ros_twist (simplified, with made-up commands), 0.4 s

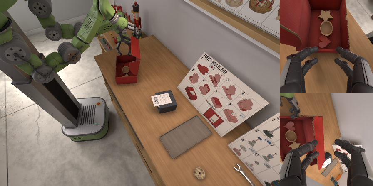R 598 67 297, 59 -1 -81, 81 -1 59, 44, tips 18 -30 147, 18 30 147, -18 30 146, -18 -30 146. L 522 182 79, -1 -54 -84, -100 2 -1, 45, tips 19 32 146, 18 -30 145, -18 -31 146, -18 32 146. Base. Camera 601 -758 870, 1 57 -82, 100 -8 -4

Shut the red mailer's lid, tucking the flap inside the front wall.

right_twist: {linear: {x: 0.004, y: 0.000, z: -0.080}, angular: {x: 0.01, y: 0.43, z: -0.01}}
right_gripper: {position: 0.044}
right_thumb: {thumb_x: 0.000, thumb_y: 0.000, thumb_z: 0.000}
right_index: {index_x: 0.000, index_y: 0.000, index_z: 0.000}
right_middle: {middle_x: 0.000, middle_y: 0.000, middle_z: 0.000}
right_ring: {ring_x: 0.000, ring_y: 0.000, ring_z: 0.000}
left_twist: {linear: {x: 0.002, y: 0.000, z: -0.001}, angular: {x: 0.00, y: 0.00, z: 0.00}}
left_gripper: {position: 0.048}
left_thumb: {thumb_x: 0.000, thumb_y: 0.000, thumb_z: 0.000}
left_index: {index_x: 0.000, index_y: 0.000, index_z: 0.000}
left_middle: {middle_x: 0.000, middle_y: 0.000, middle_z: 0.000}
left_ring: {ring_x: 0.000, ring_y: 0.000, ring_z: 0.000}
cmd_vel: {linear: {x: 0.000, y: 0.000}, angular: {z: 0.000}}
